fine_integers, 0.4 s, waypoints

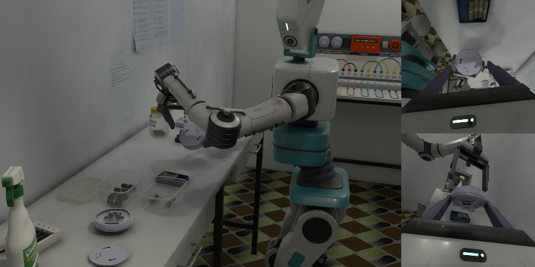R 414 108 123, 36 92 15, 91 -38 17, 102. L 421 153 183, -11 -60 -79, 99 -11 -6, 116. Base. Camera 0 1657 648, 23 -92 -30, -97 -25 2
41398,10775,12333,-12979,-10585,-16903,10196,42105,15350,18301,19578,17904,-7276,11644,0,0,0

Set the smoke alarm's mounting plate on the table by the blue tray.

41410,10765,12357,-12970,-10578,-16911,9198,41895,12970,15181,19605,17874,-7151,11644,-2,6,3
